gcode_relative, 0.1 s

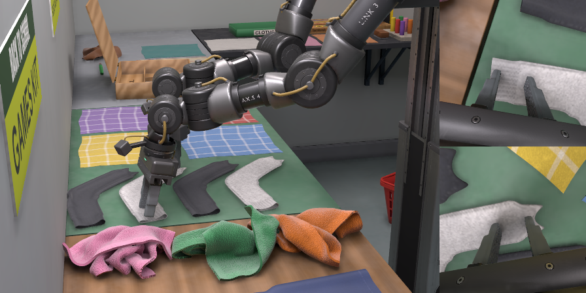R 519 -151 818, 0 0 -100, -71 -70 0, 36. L 600 80 821, 24 3 -97, 14 -99 0, 36. Base. Camera 705 1404 1437, -18 -92 -34, -98 20 -1

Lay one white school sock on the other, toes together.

G4 P0
